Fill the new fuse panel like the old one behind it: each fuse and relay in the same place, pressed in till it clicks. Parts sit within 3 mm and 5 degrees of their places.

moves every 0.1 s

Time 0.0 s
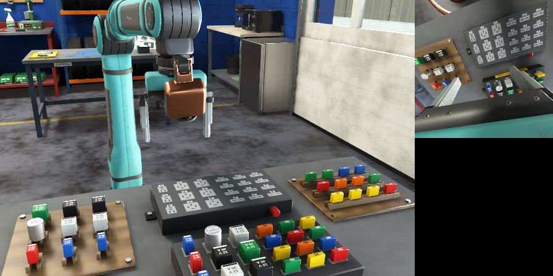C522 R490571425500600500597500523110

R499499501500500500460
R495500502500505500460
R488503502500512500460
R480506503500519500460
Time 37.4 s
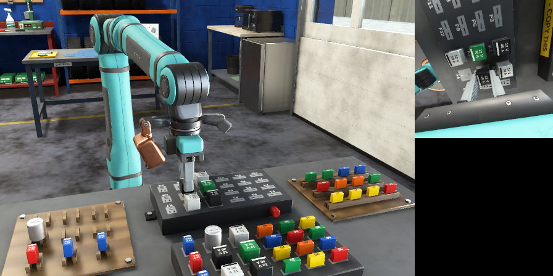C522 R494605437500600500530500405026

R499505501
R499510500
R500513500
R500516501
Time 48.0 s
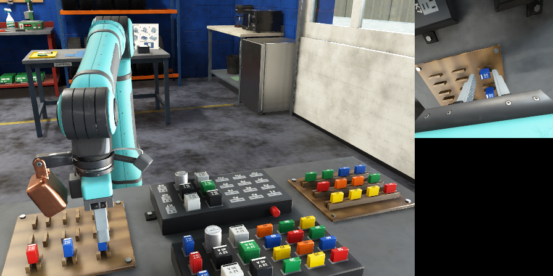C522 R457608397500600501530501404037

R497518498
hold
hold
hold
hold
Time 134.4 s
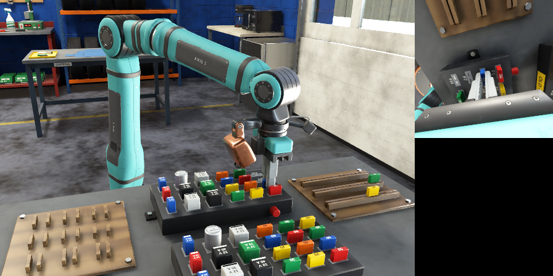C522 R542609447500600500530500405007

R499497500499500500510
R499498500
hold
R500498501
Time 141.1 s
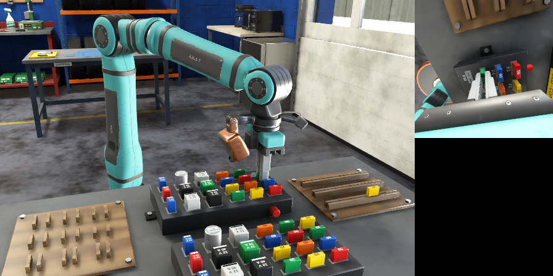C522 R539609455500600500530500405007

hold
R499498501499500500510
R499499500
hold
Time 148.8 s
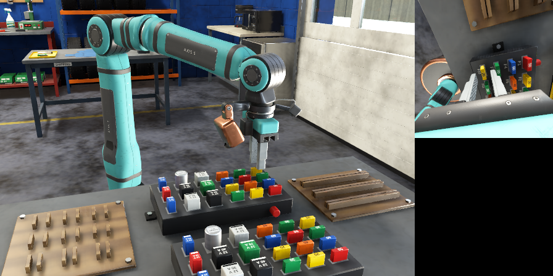C522 R537602464500600500530500405030

R513448512
R522452518
R531461524
R537469528
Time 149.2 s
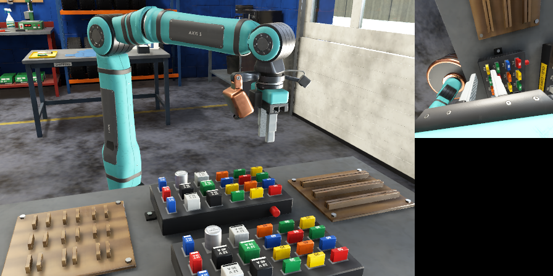C522 R542587467500600500530500405030

R537478529
R533485526
R522492518
hold
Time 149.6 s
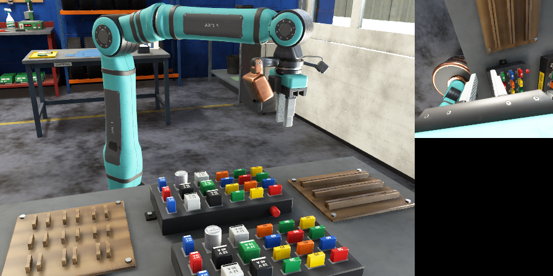C522 R554581476500600500530500405030

hold
hold
R499498501
hold
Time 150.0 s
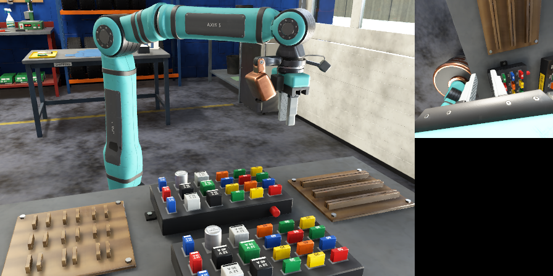C522 R556580477500600500530500405030

hold
hold
hold
hold
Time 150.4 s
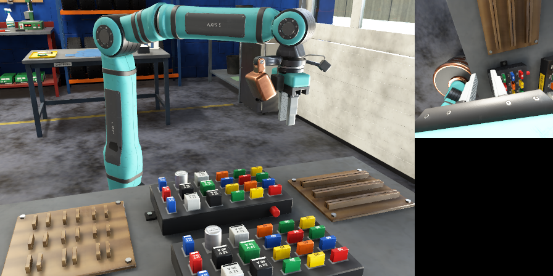C522 R556580477500600500530500405030

done
